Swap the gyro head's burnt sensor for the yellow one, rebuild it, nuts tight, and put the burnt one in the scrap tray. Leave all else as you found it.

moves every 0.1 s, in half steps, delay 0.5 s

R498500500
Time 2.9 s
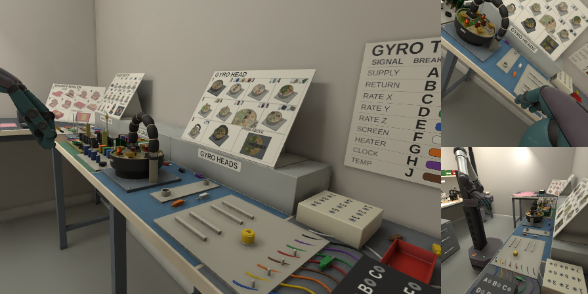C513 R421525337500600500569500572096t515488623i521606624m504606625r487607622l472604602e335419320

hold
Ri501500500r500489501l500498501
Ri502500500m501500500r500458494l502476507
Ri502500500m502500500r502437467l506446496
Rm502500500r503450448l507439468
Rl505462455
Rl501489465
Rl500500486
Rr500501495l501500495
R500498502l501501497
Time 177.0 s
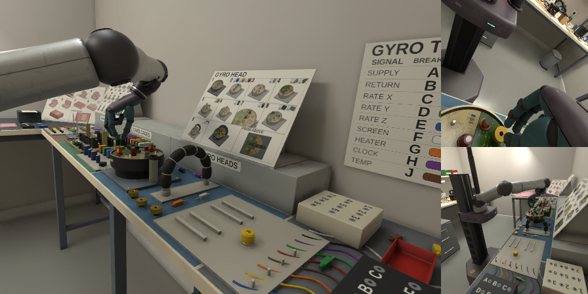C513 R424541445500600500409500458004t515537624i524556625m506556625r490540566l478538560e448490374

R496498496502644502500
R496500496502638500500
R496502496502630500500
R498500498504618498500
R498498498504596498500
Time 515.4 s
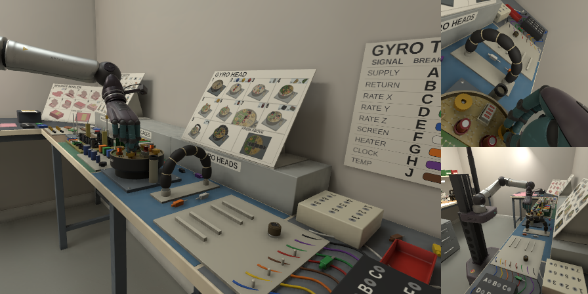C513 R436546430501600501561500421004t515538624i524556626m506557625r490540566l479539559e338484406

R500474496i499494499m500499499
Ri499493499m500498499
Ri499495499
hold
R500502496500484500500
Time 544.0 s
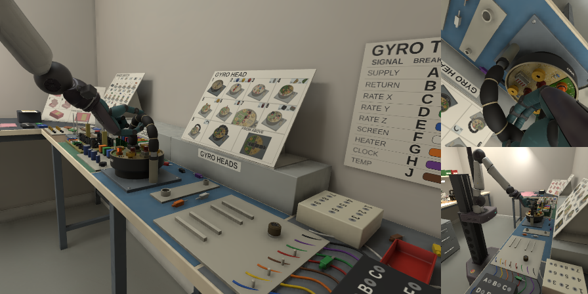C513 R442526437568494573505600503020t513528624i523563625m505563624r490543556l478542551e379433351

R502490494
R502490496
hold
hold
hold
R500490496t506543477i497479491m500479489l500500499
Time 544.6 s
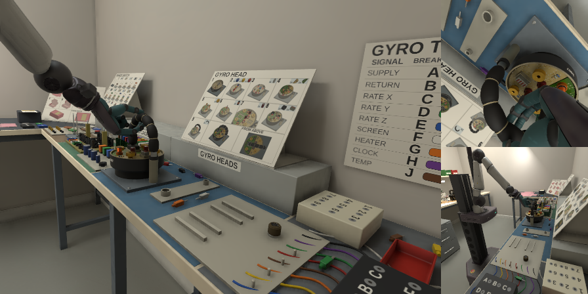C513 R442525437569495572504600503020t514529624i523564625m505564624r490543556l478542551e379432350

R500484496t505537484i498483494m500482492r500501499
R500480496t504532487i499485495m499484493
R500482496t503529489i499487496m498486494
R500486498t503526490i498488496m500487494
Rt503524492i498489497m500488495
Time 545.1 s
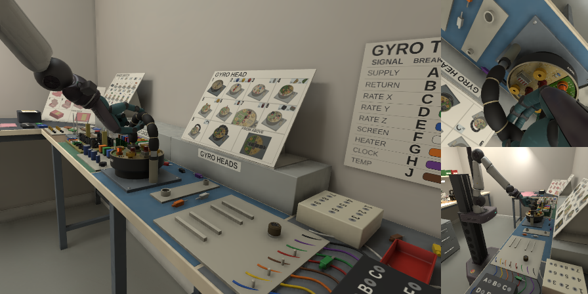C513 R442524437569495572504600503020t514529624i523564625m505564624r490543556l478542551e378432349

R500496498t502523492
Rt502522493i499490497m499489496
Rt501521493
hold
R502504498t501520494
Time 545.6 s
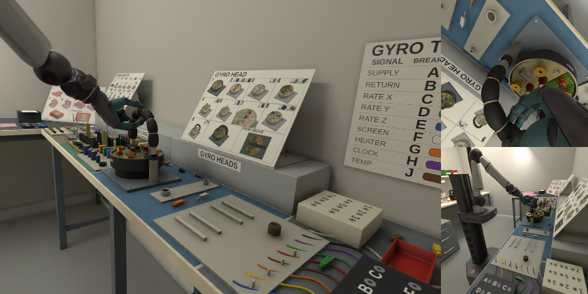C513 R442521437569495572504600502021t515529624i523565625m507565625r490543555l478542550e377432346

R502508498502502500500i499490497
R502510498
R500512498
R500512498
R500510498
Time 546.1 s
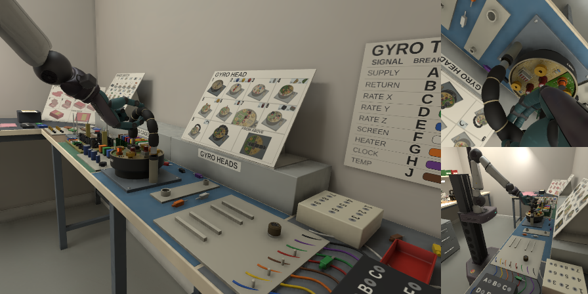C513 R442521437569495572504600502021t515529624i523565625m506565625r490543555l478542550e377432346

R500506498
Ri499491497m500490496
hold
hold
R500502496t502525491i499489496m499488494r500500501l501500501
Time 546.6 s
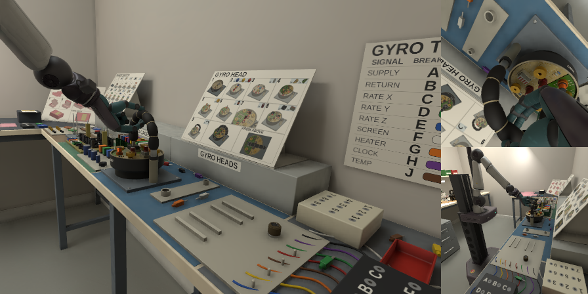C513 R442524437569495572504600503021t515528624i523565625m506565625r490543555l478542550e378432348

R500506498t505540481i498481492m498480490r500499501
R500510498t506548473i497476490m498476487
R500510498t507548473
R500512496i498476490m499475487
R502514494m498476487r500501499
R502514494t508549472
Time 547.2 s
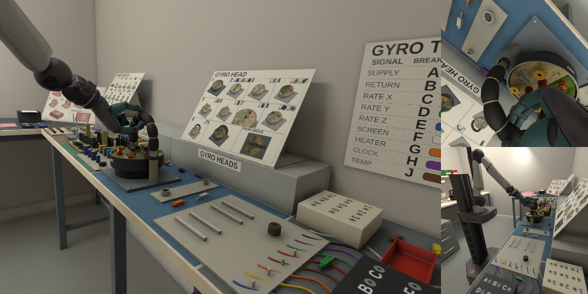C513 R442524437569495572504600503021t515528624i523565625m506565625r490543556l478542551e378432349

R504516492
hold
hold
Ri496481491m502479488
R502510494
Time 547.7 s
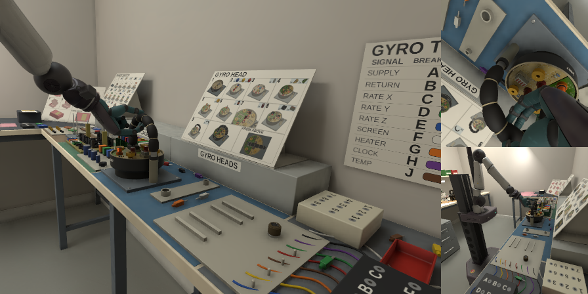C513 R442526437569494572505600504020t513528624i524562624m504563624r490543556l478542551e379433351

hold
Rt511551471i499481492m496481490
R502506492
R502502494
R500498496m504480489
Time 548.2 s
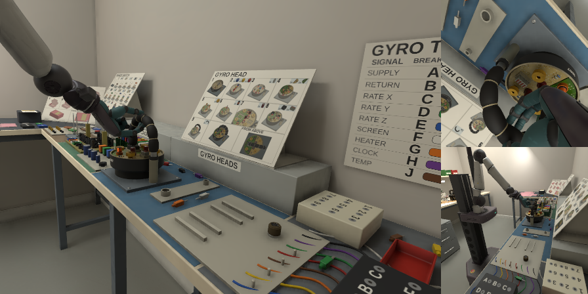C513 R442527437569493572505600504020t512526625i522561624m507562624r490543556l478542551e379433352

R500494496
R500492496
R500490496
R500486498t513551470i499479491m505478488
R500486498
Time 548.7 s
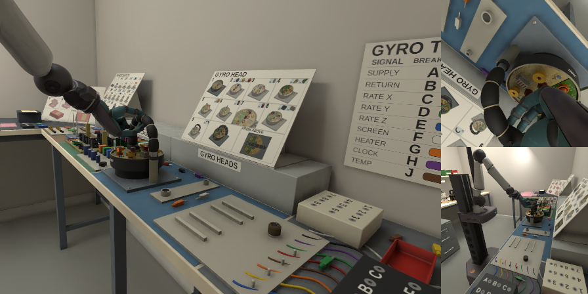C513 R442527437569494572505600503020t510526624i521561624m500561623r490543556l478542551e379433352

R500486498502500502500
Rt511548472i499476489m501476488
hold
Rt509546473i497474489
hold
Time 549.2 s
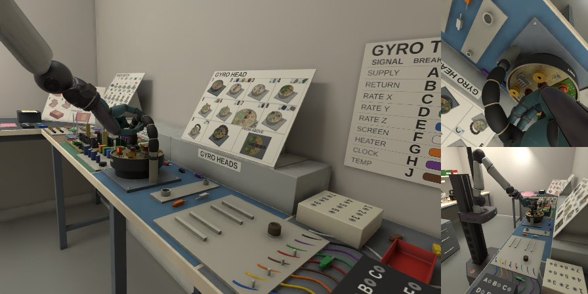C513 R442526437569495572504600502020t512529624i521564625m503564624r490543556l478542551e379433350

hold
R500498500t509547472
R500502502t507537483i503478492m500480492
Rt502514496i502493498m500493498
R500502502t499499500i499501500m500501500
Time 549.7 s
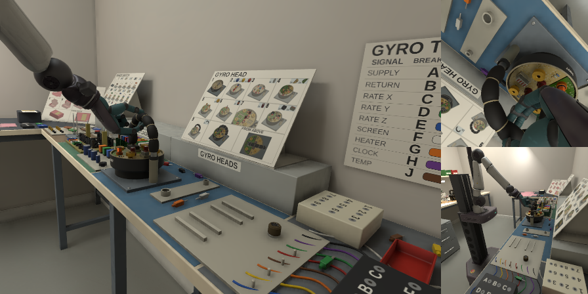C513 R442525436569496572504600502020t514530624i519565625m506565624r490543556l478542551e378432349

R500502500t499498499i497504500m499504500
Rt499496499i498505500m499505500
Rt500489500i501511501m500510501r500498503l501498502
Rt500489500i502507500m501506501r500499503l501498503
Rt501494500i504502500r500498506l500498506
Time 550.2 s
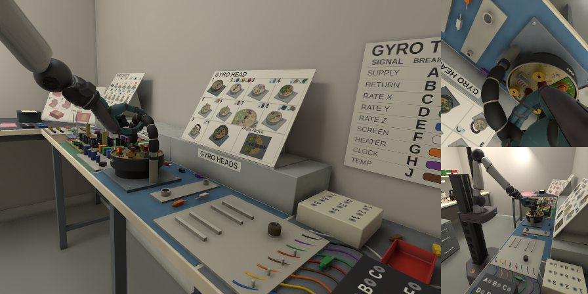C513 R442525436570495572504600503021t515528624i520565625m506565624r490543556l478542551e378432349

Rt501500500i503499500r500499503l500499505
Rt501502501i503499500
Ri502500500r500500502
Rl500500502
Rt500501500
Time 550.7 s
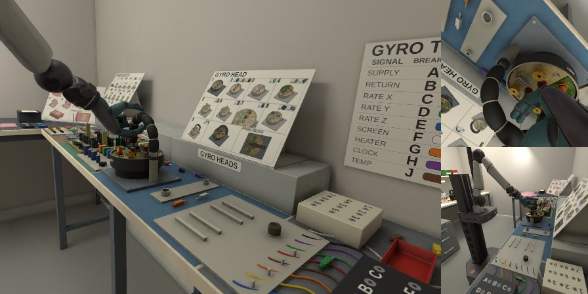C513 R442525437569495572504600503043t514517624i519575625m506575625r490542559l479540554e379432350

Rr500500502
R498498496
R488500484r500500502l501500500
R475500471r500499501
R471500461502506504500r500499501
R477498457504512512500
R495496458513528530500
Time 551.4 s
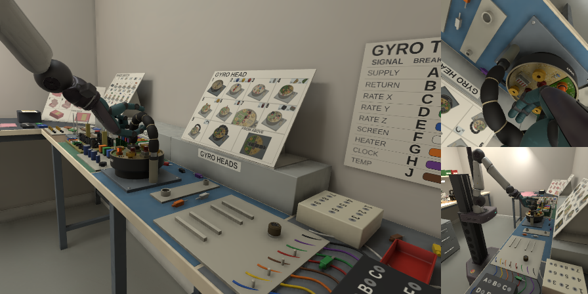C513 R442525437569495572504600503040t515519624i523574625m506574625r490541564l478539559e379432350

R511492460519542543500
R521490463524552553500
R523488465524552555500
R525488465524552555500
R525488467524552553500
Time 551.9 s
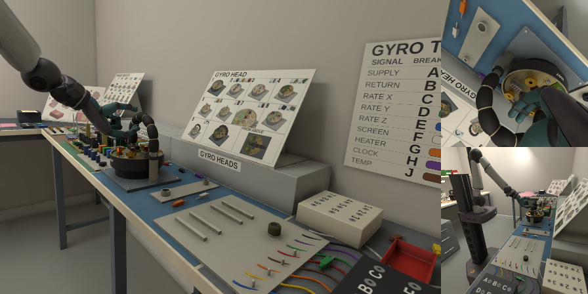C513 R438526431572496570502600504040t515519624i523574625m506574625r490540566l479539559e377432345

R527490467524552553500
R529492467524554555500
R539492465526554559500t500501500
R561496458526556559500t500508499i500497500m500496499r500500499
R585502450526554559500t500502500i500498500m500498500r499500500
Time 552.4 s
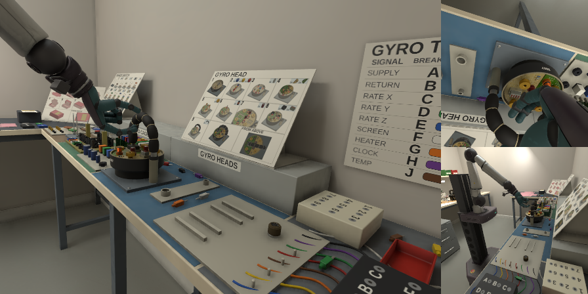C513 R442524422589517542471593524040t515519624i523574625m506574625r490540566l479539559e375431336

R608510445526554557500t500510498i500495499m500495499r500500499l500500499
R622514442526554557500t500498500i501500500m500500501r500500501l500500501
R628516442528556557500
R630516442528556557500l500500501
R632518440528556557500e616540581
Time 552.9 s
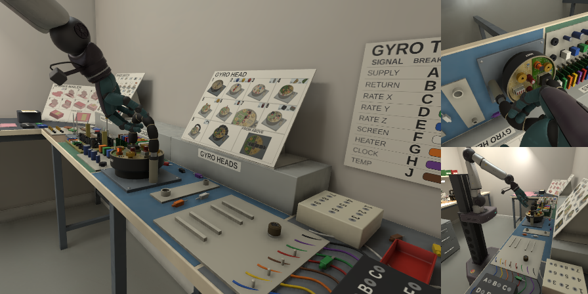C513 R450524413586549511453569556037t515521624i523574625m506573625r490540566l479539559e375431335

R632520438526556557500e632552570
R630526434524552553500e642564554
R626530430521548549500
R618540427517536538500
R612548427513526528500
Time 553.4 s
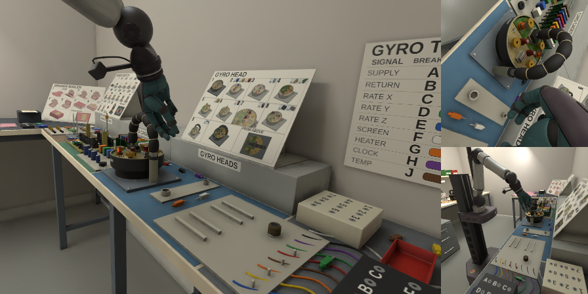C513 R475528400557582493460535585034t515523624i524572625m506572626r490540566l479539560e388433350

R606556427509518518500
R606560425506516516500
R604560425506516514500e609600465
R600560427506516514500e605610457
R582562440506514512500e585602458
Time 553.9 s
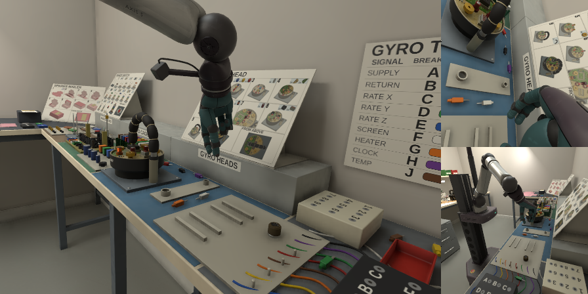C513 R501535386518598494488508599035t515522624i524572625m506572626r490540566l479539560e418447360

R561562454504510508500e565588462
R533546473504506504500
hold
hold
hold
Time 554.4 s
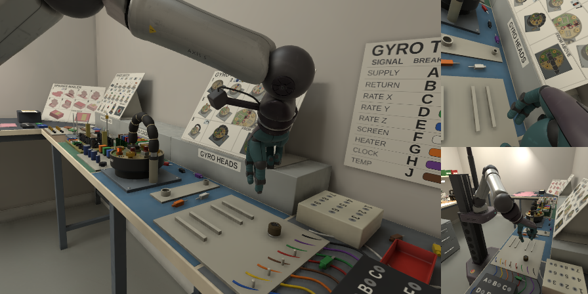C513 R524548370504600498500502600035t515522624i524572625m506572626r490540566l479539560e443467354

hold
hold
hold
R496498502
hold
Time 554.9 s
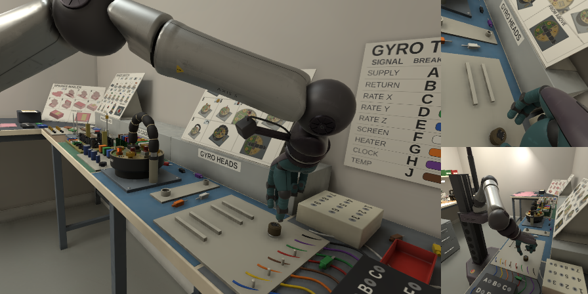C513 R533556364500600501505499600035t515522624i524572625m506572626r490540566l479539560e452479348

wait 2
R498514500498500500500
R498532498
R498540500
R498534498
R498526500
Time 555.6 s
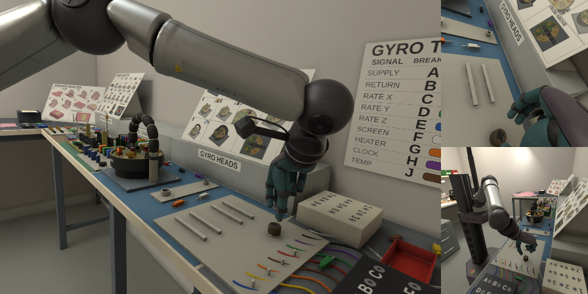C513 R532556365500600501505499600035t515522624i524572625m506572626r490540566l479539560e452479348

R498522500
R498514500
hold
hold
Rt500504500i500495500m500494499
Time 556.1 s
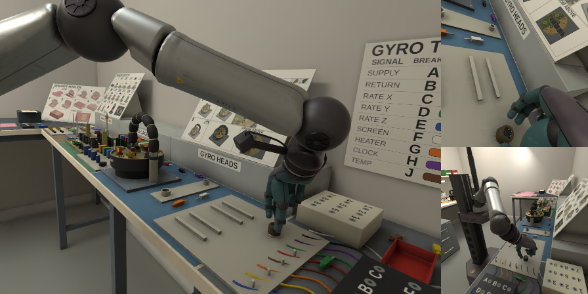C513 R532563364500600500505500600035t515522624i524572625m506572626r490540566l479539560e453481348

hold
Rt500504500i500495500m500495500
Rt500504500i500495500m500496500
Ri500495500m500496500
Rt500503500i500495500m500495500
Rt500499500i499500500m500499500
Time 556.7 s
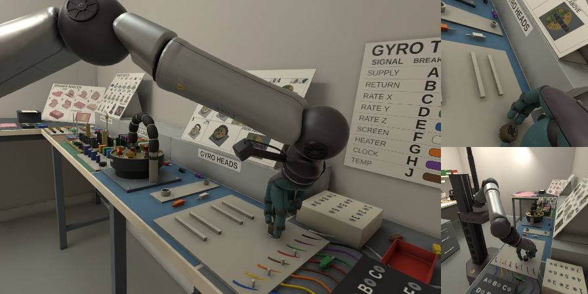C513 R532565364500600500505500600033t515523624i524571625m506570625r490540566l479539560e453483348

Rt501510497i499496498m500496498r500500498l500500498
Rt502521494i498491497m499492496r500500497l501500497
Rt503528490i498487496m499488494r500500497
Rt502526491r500500497l501501497
Rt502526490i498486495m500487494r500500497
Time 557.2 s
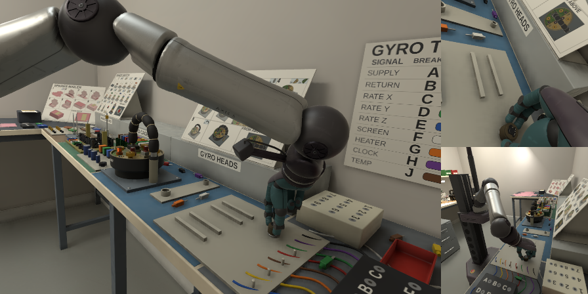C513 R532565364500600500505500600021t515527624i524563626m506563626r490540566l479539560e453483348

Rr500500497l500500498
Rr500500497l500500498
Rl500500498
Rr500501497l500501498
R498496500
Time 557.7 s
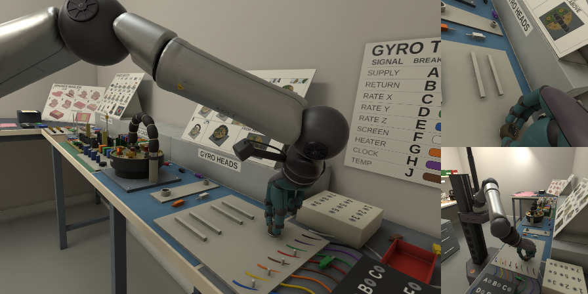C513 R532565364500600500505500600017t516530624i524563625m506562625r490540562l479540556e453483348

R498482500
R498468500500502500500r499501499l500501498
R500456500500510500500
R504456502500522500500
R510456502500544500500r500501499
R514456504500562500500e463448531
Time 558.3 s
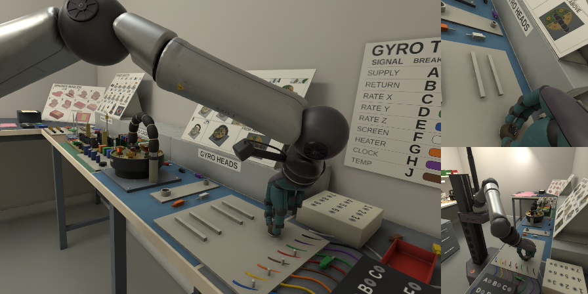C513 R532565364500600500505500600017t516530624i524562625m506563625r490541558l479540553e453483348

R518454503500576498500
R518454503500580498500
R518456503500578498500
R516460502500568500500
R510474502500544500500
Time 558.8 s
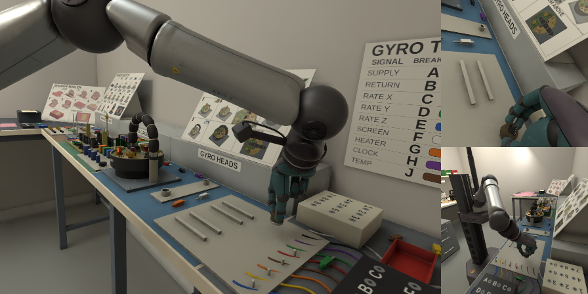C513 R533558365499600500517500599017t516530624i524562625m506563625r490542557l478541551e451477349

R504486500
hold
R498496500498502498500
R498498500
hold
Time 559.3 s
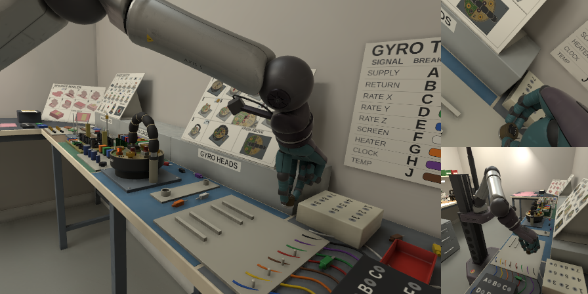C513 R538549365500600500567500574017t516530624i524562625m506563625r490542556l478541551e441466358

hold
hold
hold
B501497500
B504487500
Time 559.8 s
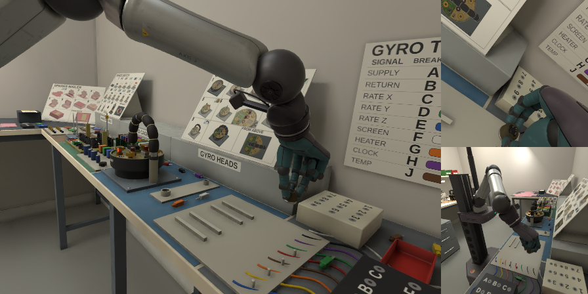C513 R539547365500600500574500567017t516530624i524562625m506563625r490542556l478541551e439465360

Rt501525491r500501499 B507472500
B511458500
R504502494502500502500 B514449500
B516443500
R498498500 B516441500
B515444500
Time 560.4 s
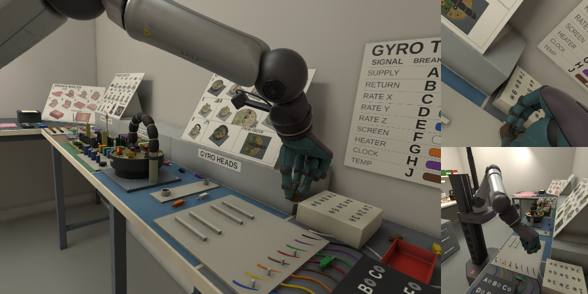C513 R541547364501600499574500567017t516530624i524562625m506563625r490542556l478541551e441465359

B513451500
B510461500
B507474500
B503488500
hold
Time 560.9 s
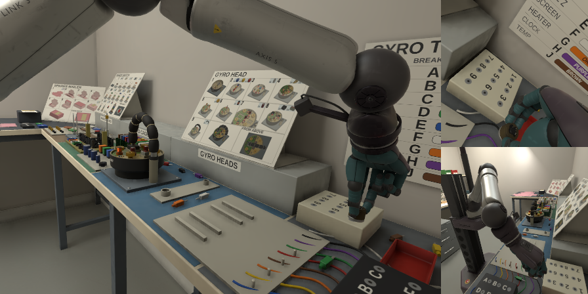C513 R567547350500600500574500567017t515530624i524562625m506563625r490543556l478541551e465465345

hold
hold
hold
hold
hold
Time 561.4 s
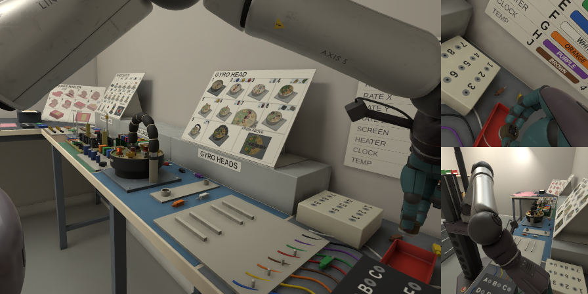C513 R581547342499600500574500567017t515530624i524562625m506563625r490543556l478541551e481465336

hold
R516512504
R534526505
R542544507
R534548505
R520534503
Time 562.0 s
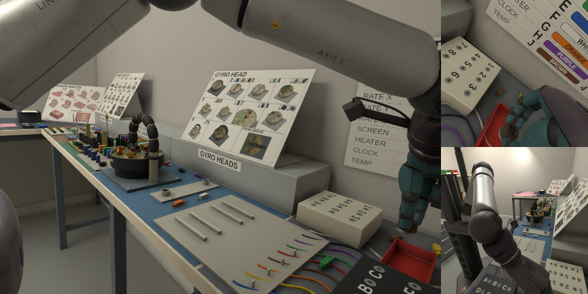C513 R580547342500600500574500567017t515530624i524562625m506563625r490543556l478541551e481465336

R508516500500500498500
hold
hold
hold
R492518504
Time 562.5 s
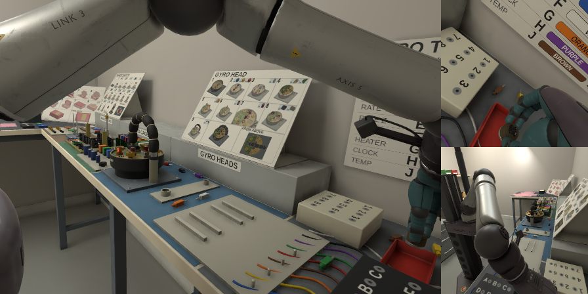C513 R587555344499600500574501567017t515530624i524562625m506563625r490543556l478541551e487472336

R488538506
R488548504
R492542502
R496532498
R498522500
R498512500
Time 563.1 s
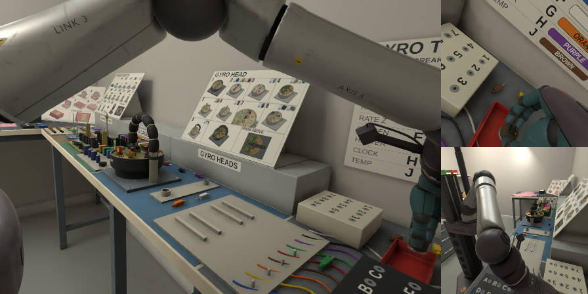C513 R588556344500600500574500567017t515530624i524562625m506563625r490543556l478541551e488474335

hold
hold
Rt500520493i498491497m500490496
Rt500507498i499497499m500497499
Rt500499500i500501500m500501500
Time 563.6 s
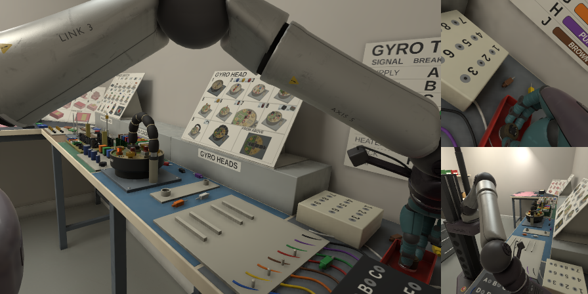C513 R587566344500600500574500567017t515530624i524562625m506563625r490543556l478541551e489476335

Rt500497500i500503500m500503500
Rt500496500i500505500m500505500
Rt500493500i500509500m500508500r500498504l500500503
Rr500499504l500499503
Rt500497500i499504500r500498507l501498506
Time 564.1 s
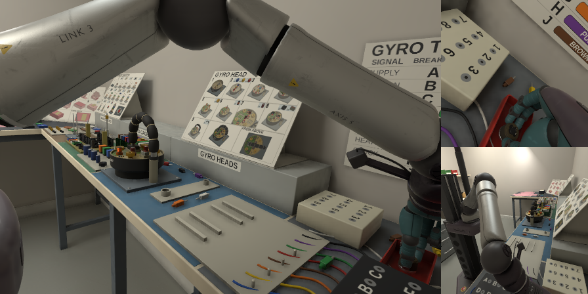C513 R587566344500600500574500567018t515529624i524562625m506563625r490543556l478541551e490477335

Rm500501500l500499504
Rr500500504l500500503
Rr500500502l500500502
Rr500500502
hold
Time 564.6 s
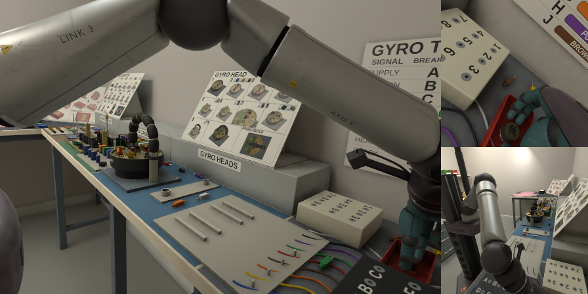C513 R587566344500600500574500567035t515522624i524572625m506572625r490541559l478541554e490477335

Rr500500501l501500501
R498492500r500500501
R498462498
R494428496t500493500i500507500m500507500e482474507
R477402481t500488500i500512500m500512500e466448501
R455400461e454432495
R430410436e443418482
R414426420e437418474
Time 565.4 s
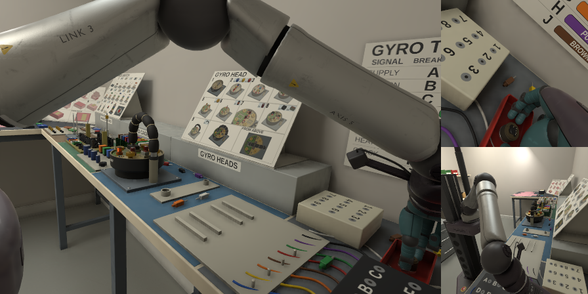C513 R587566344500600500574500567035t515521624i523572625m506572625r490540566l479539559e490477335

R405440415e435420470
R403444413e433428468
R403444411e433432466
R403444411e433440466
R410448419e437448468
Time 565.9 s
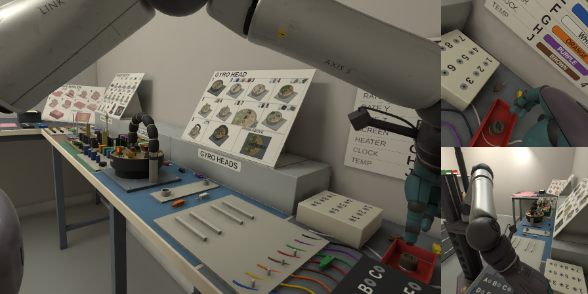C513 R581548339501600500574500567058t515510624i523583625m506584625r490540566l479540559e482465335

R420456428e445460474
R447472452
hold
hold
hold
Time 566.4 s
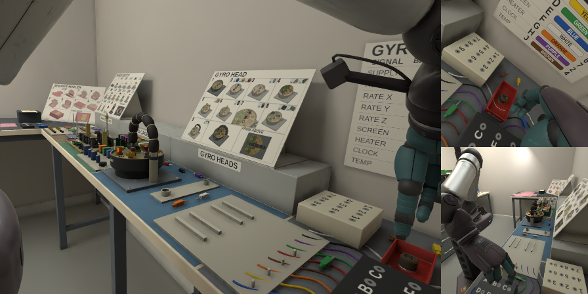C513 R560536320501600500574499567059t515509624i523584625m506584625r490540566l479540559e466448328

hold
R498498500
hold
hold
hold
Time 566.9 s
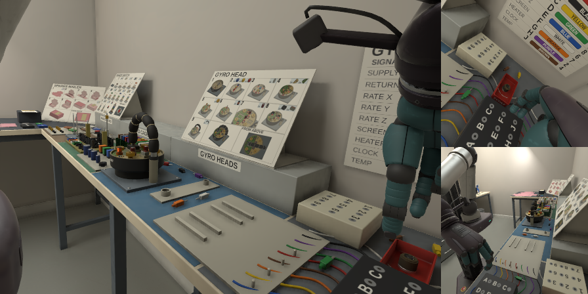C513 R550530310500600500574500567059t515509624i523584625m506584625r490540566l479540559e459443324

hold
hold
hold
hold
hold
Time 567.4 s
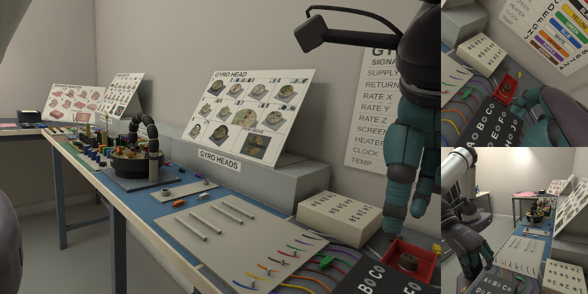C513 R550530311500600500574500567059t515509624i523584625m506584625r490540566l479540559e459443324

hold
hold
hold
hold
hold
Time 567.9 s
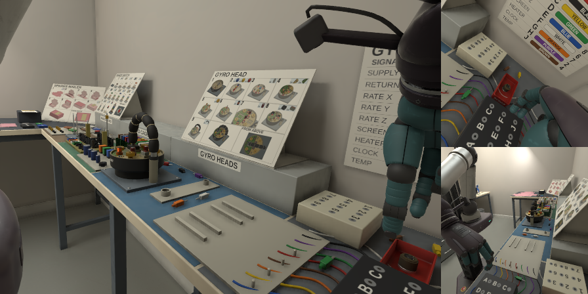C513 R550530311500600500574500567059t515509624i523584625m506584625r490540566l479540559e459443324

done
